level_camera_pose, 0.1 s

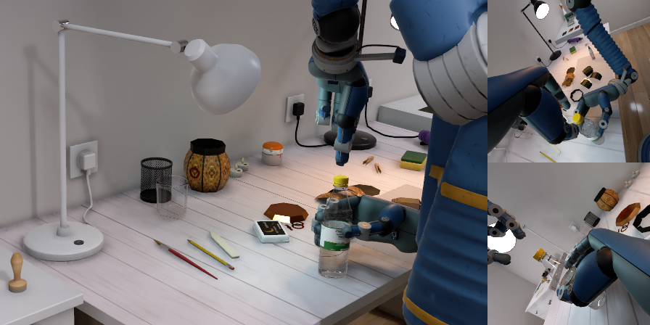R 240 670 1588, -74 -1 -67, -67 -1 74, 51, tips 32 37 198, 38 115 200, 8 114 200, -22 112 193. L 235 492 1582, 0 100 0, -21 0 -98, 27, tips 27 -38 198, 27 -112 200, 11 -70 120, -18 -65 107. Camera 1528, 2 32 95, 100 -6 0
R560668647426499433433499574051t500500500i500500500m500500500r500500500 L559623645500600500479500402027t500500500i500500500m500500500r500500500

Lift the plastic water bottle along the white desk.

R561669647426500433433500574036t498526494i499484497m500492498r500497499 L559623645500600500479500402028i500499500
